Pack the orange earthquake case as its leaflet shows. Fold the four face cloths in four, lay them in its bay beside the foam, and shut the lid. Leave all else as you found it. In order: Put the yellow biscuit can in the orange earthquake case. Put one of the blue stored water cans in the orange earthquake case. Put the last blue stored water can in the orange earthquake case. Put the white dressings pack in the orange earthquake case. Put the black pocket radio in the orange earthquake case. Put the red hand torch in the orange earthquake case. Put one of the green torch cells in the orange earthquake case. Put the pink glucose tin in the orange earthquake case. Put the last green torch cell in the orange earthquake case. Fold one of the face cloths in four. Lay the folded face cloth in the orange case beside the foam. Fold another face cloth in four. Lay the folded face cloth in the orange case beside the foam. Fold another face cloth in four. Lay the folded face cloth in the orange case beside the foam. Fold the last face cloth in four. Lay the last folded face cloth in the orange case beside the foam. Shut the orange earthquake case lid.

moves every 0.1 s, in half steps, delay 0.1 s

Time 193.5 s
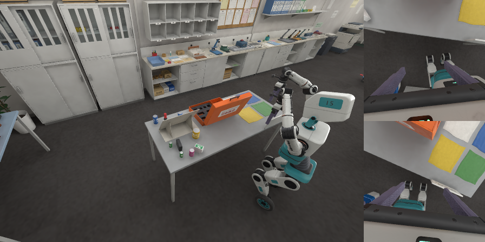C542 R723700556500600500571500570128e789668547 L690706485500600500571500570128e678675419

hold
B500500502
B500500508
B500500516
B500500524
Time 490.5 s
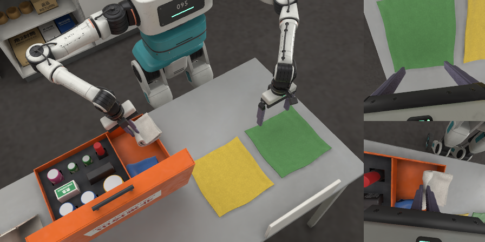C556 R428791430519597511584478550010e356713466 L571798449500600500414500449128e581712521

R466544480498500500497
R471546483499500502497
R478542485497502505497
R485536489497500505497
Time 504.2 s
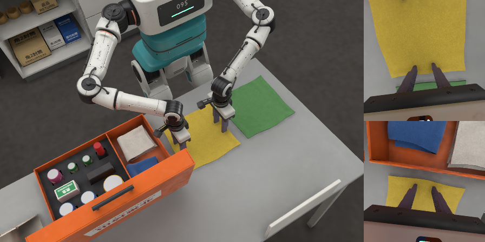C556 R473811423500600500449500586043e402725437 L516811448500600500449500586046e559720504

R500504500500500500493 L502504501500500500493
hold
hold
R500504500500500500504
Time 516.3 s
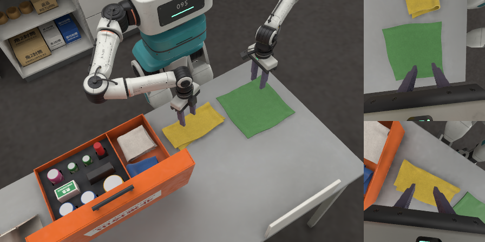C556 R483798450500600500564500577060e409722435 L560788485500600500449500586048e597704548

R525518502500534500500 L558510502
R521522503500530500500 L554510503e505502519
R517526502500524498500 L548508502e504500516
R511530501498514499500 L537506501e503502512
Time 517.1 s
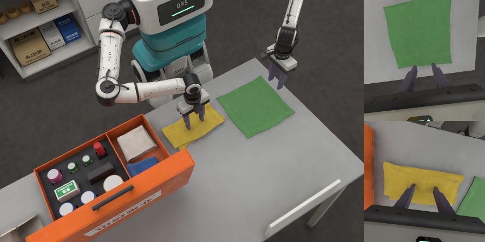C556 R489809450500600500583500556060e417728435 L578791486500600500449500586048e599706556

R500514500
hold
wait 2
R500506500500500500493
hold
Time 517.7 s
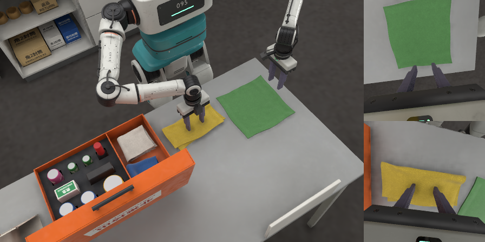C556 R490811450500600500583500556059e417729436 L578791486500600499449500586048e599706556

hold
R498506500500500500493
hold
R498506499500500502493
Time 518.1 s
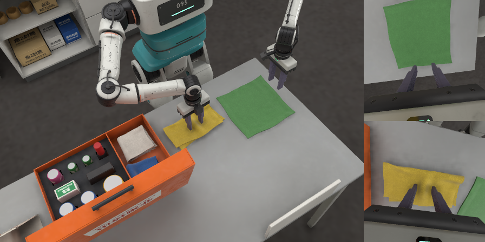C556 R490811450500600500583500556047e417729436 L578791486500600499449500586048e599706556

hold
R498506500500500500493
hold
R498506500500500500493
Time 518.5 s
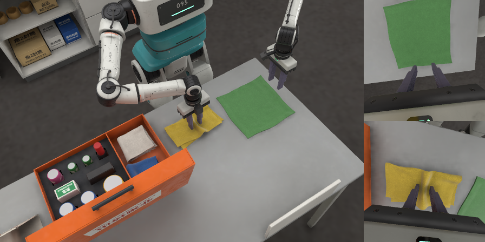C556 R490811450500600500583500556034e417729436 L578791486500600499449500586048e599706556

hold
R498506500500500502493
hold
R498506500500500500493
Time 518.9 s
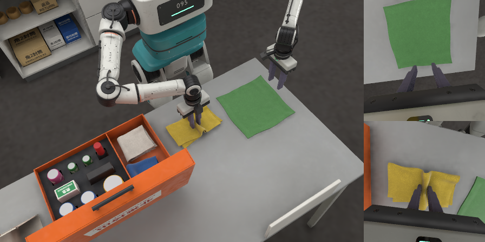C556 R490811450500600499583500556020e417729436 L578791486500600499449500586048e599706556

hold
R498506500502500500494
hold
R498506500500500502496
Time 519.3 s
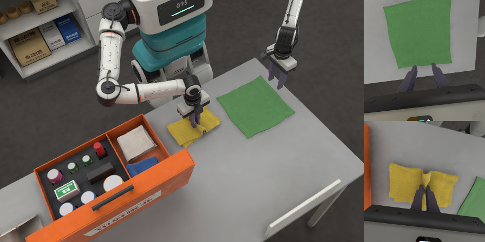C556 R490811450501600500583500556011e417729436 L578791486500600499449500586048e599706556

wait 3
R498506500500500500497
hold
R498506500500500500497
hold
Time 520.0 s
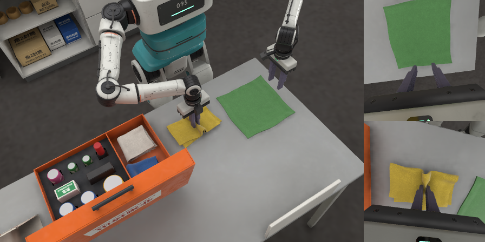C556 R490811450501600500583500556009e417729436 L578791486500600499449500586048e599706556

R498504500
R498492500
R498476500500502502500
R498456499500506502497
R500442500500506500500
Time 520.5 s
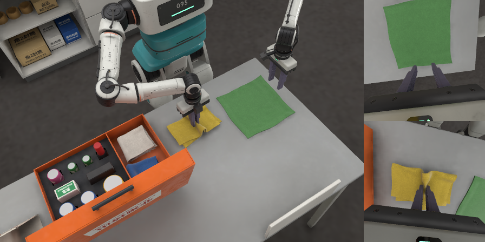C556 R489807450500600500584500555009e417728435 L578791486500600500449500586048e599706556

R500438500500506500500
R500436498500506500500
R500438494
R502438491
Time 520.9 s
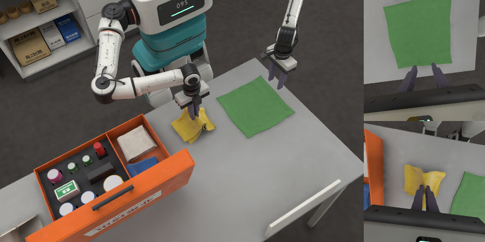C556 R489793450501600500586500551009e416723434 L578791486500600500449500586048e599706556

R503438489
R503442487
R501450479
R499462469
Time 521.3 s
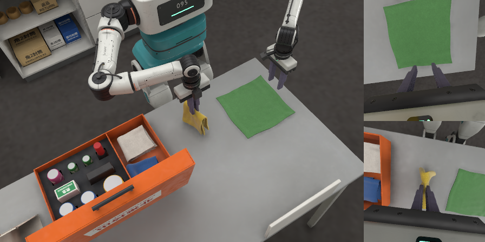C556 R490780447501600500586500552009e416717434 L578791486500600500449500586048e599706556

R493480456501502498500
R488498445503502497500
R487506441503500497500
R489504441501500496500
